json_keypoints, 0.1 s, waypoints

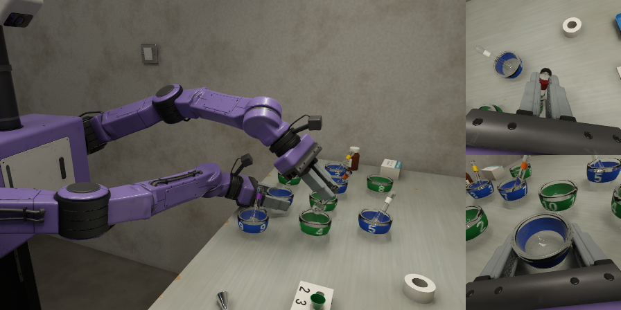R 658 251 32, 88 36 -31, 38 -93 0, 74. L 775 86 140, 72 -6 -69, -41 -84 -35, 14. Camera 734 -602 429, -23 92 -31, 97 24 1
{"right": {"points": [552.6, 207.9, 68.4, 640.7, 294.4, 31.6, 676.0, 207.5, 31.5]}, "left": {"points": [688.3, 93.2, 222.8, 767.6, 71.7, 133.7, 781.5, 100.2, 145.7]}}

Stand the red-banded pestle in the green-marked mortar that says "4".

{"right": {"points": [552.9, 208.0, 68.5, 641.1, 292.8, 30.9, 675.4, 210.4, 31.5]}, "left": {"points": [687.3, 98.2, 184.2, 769.3, 82.7, 97.4, 777.5, 99.5, 104.5]}}
